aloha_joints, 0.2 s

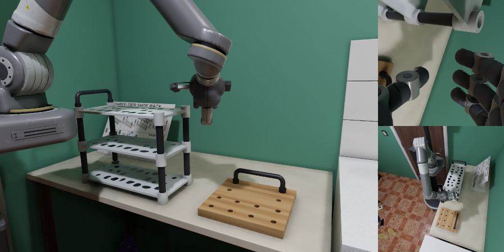R joints 54 28 1 113 -100 -76 65, 510 -240 292, 55 56 -62, 45 43 78, 32, tips 0 -29 176, 30 27 178, 0 26 178, -30 26 178. Torso joints 880. Camera -94 -797 410, 67 71 -20, 72 -69 -2
[0.942, 0.493, 0.023, 1.981, -1.751, -1.333, 1.141, 0.21, 0.000, -0.029, 0.176, 0.030, 0.027, 0.178, 0.000, 0.026, 0.178, -0.030, 0.026, 0.178, 0.880]

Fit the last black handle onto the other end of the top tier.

[0.944, 0.569, 0.002, 1.959, -1.684, -1.216, 1.068, 0.21, 0.000, -0.029, 0.176, 0.030, 0.026, 0.178, 0.000, 0.026, 0.178, -0.030, 0.026, 0.178, 0.880]
